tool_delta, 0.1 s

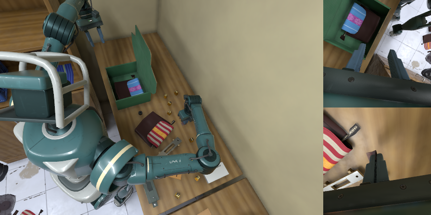R 217 891 468, 0 100 -2, 90 0 43, 1. L -284 611 767, 26 90 -34, -80 0 -61, 46. Base. Camera 965, 7 85 53, 100 -8 0

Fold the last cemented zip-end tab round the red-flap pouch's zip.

R545502511499500470499 L500500500 B500500500
